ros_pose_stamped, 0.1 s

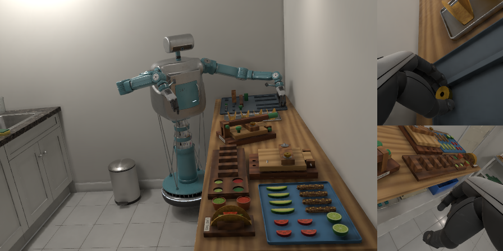R 563 -375 207, 3 16 -99, 97 -25 -1, 29, tips 15 17 124, 15 77 125, 6 43 74. L 557 542 19, 0 0 -100, -89 46 0, 22, tips 16 -28 124, 24 -63 126, 6 -66 126. Base. Camera 2193 -1358 734, -80 52 -31, 57 81 -11
right_pose: {position: {x: 0.5626, y: -0.3747, z: 0.2070}, orientation: {x: -0.788, y: -0.610, z: -0.063, w: 0.054}}
right_gripper: {position: 0.0285}
right_thumb: {thumb_x: 0.0145, thumb_y: 0.0169, thumb_z: 0.1242}
right_index: {index_x: 0.0148, index_y: 0.0775, index_z: 0.1254}
right_middle: {middle_x: 0.0062, middle_y: 0.0432, middle_z: 0.0737}
left_pose: {position: {x: 0.5570, y: 0.5418, z: 0.0191}, orientation: {x: -0.521, y: 0.853, z: 0.001, w: 0.002}}
left_gripper: {position: 0.0219}
left_thumb: {thumb_x: 0.0155, thumb_y: -0.0275, thumb_z: 0.1244}
left_index: {index_x: 0.0240, index_y: -0.0630, index_z: 0.1258}
left_middle: {middle_x: 0.0063, middle_y: -0.0658, middle_z: 0.1255}
base: {forward: 0.0000, left: 0.0000, turn_left: 0.000}

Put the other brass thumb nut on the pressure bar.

right_gripper: {position: 0.0282}
right_thumb: {thumb_x: 0.0146, thumb_y: 0.0173, thumb_z: 0.1242}
right_middle: {middle_x: 0.0062, middle_y: 0.0433, middle_z: 0.0739}
left_pose: {position: {x: 0.5571, y: 0.5418, z: 0.0245}, orientation: {x: -0.521, y: 0.853, z: 0.001, w: 0.002}}
left_gripper: {position: 0.0072}
left_thumb: {thumb_x: 0.0162, thumb_y: -0.0399, thumb_z: 0.1212}
left_index: {index_x: 0.0228, index_y: -0.0553, index_z: 0.1238}
left_middle: {middle_x: 0.0063, middle_y: -0.0597, middle_z: 0.1234}
base: {forward: 0.0001, left: -0.0001, turn_left: 0.000}
